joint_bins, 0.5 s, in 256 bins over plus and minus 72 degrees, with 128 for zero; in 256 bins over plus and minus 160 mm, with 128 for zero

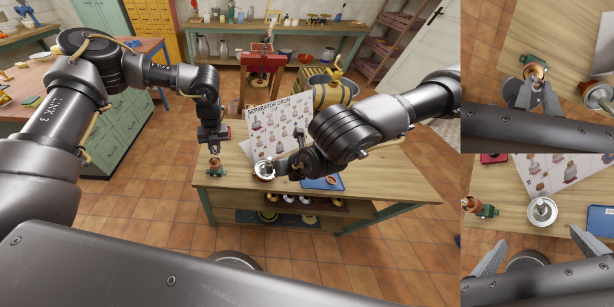R joints 110 16 -113 138 -67 -29 4, 452 -97 203, 46 20 -86, 41 -91 0, 110. L joints 103 20 -112 100 -71 9 9, 523 155 159, 1 -1 -100, 34 -94 1, 19. Torso joints 757. Base. Camera 124 15 648, 62 12 -77, 18 -98 0

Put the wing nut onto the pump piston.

128 127 128 128 128 128 129 255 125 129 128 130 129 124 130 0 128 128 128 128
